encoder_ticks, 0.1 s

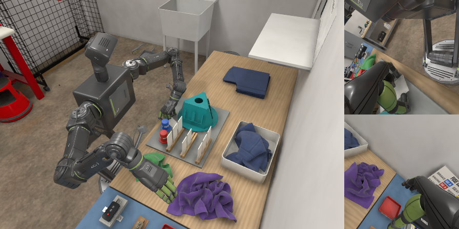R joints 98 60 -56 81 75 -96 16, 529 -407 297, 0 0 -100, 100 0 0, 96, tips 15 -12 123, 21 106 124, 4 106 125, -13 107 122, -28 104 102. L joints 79 65 -92 128 110 -59 -73, 303 150 8, 16 -9 -98, 53 85 1, 27, tips 16 -18 106, 16 -76 106, 6 -44 64, -10 -41 58, -21 -41 53. Torso joints 369. Base. Camera 749 -730 1020, -31 64 -70, 92 40 -4
3163,2728,1408,2970,2898,959,2235,96,15,-12,123,21,106,124,4,106,125,-13,107,122,-28,104,102,2952,2791,1003,3499,3299,1381,1219,27,16,-18,106,16,-76,106,6,-44,64,-10,-41,58,-21,-41,53,369,0,0,2048

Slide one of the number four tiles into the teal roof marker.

3164,2728,1408,2970,2898,959,2234,96,15,-12,123,21,106,124,4,106,125,-13,107,122,-28,104,102,2956,2792,1006,3502,3299,1376,1225,12,16,-26,104,17,-69,106,6,-45,64,-10,-42,57,-21,-42,52,369,0,0,2048
